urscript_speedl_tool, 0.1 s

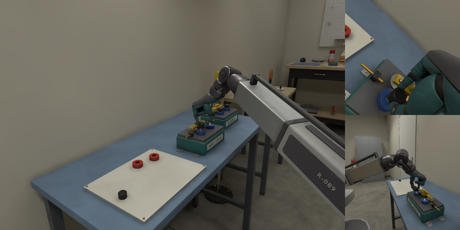R 113 335 927, 0 100 0, -86 0 52, 6, tips 15 27 122, 16 62 122, 7 33 71, -8 29 64, -16 31 56. Base. Camera 1255, -1 31 95, 100 2 0

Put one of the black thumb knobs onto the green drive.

speedl(in_tool([-0.006, 0.009, 0.011, 0.00, 0.00, 0.00]), a=5)
rq_move(255)
set_thumb([0.000, 0.000, 0.000])
set_index([0.000, 0.000, 0.000])
set_middle([0.000, 0.000, 0.000])
set_ring([0.000, 0.000, 0.000])
set_little([0.000, 0.000, 0.000])
set_base([0.000, 0.000, 0.00])
